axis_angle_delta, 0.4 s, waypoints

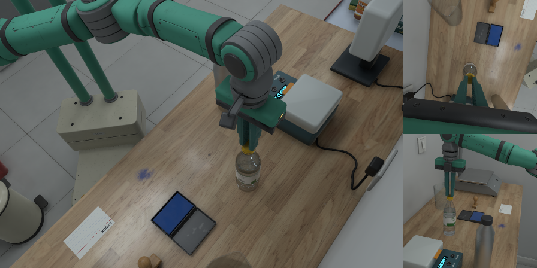R 368 700 229, 0 0 -100, -68 -74 0, 13. Camera 734 634 862, -54 -5 -84, 8 99 -11

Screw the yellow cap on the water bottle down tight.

position: 0.0 0.0 -1.8; rotation: -0.65 0.57 -0.50 0.1; gripper: 1.3
